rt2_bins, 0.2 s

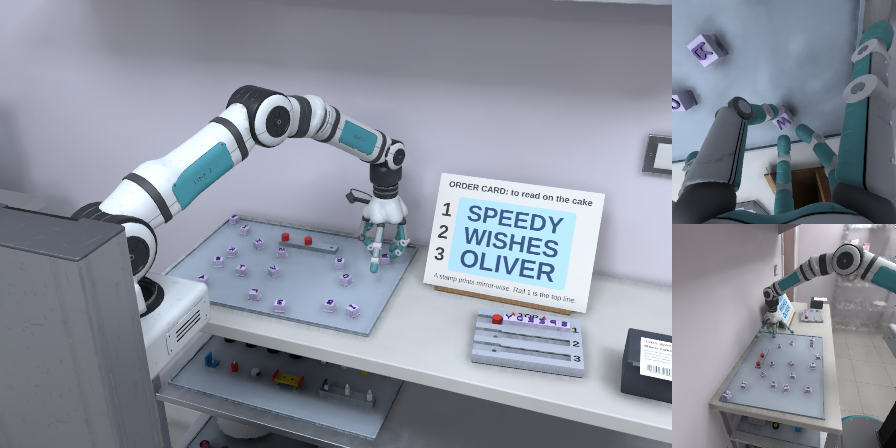R 709 -256 39, 0 0 -100, 40 -92 0, 32, tips 0 -24 146, 108 -35 134, 14 19 147, -14 19 146, -112 -36 129. Base. Camera -716 -707 860, 83 34 -45, 37 -93 -2

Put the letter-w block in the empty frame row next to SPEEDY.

0 128 128 120 128 128 127 208 128 129 128 128 128 128 127 126 127 129 127 128 128 128 128 128 128 128
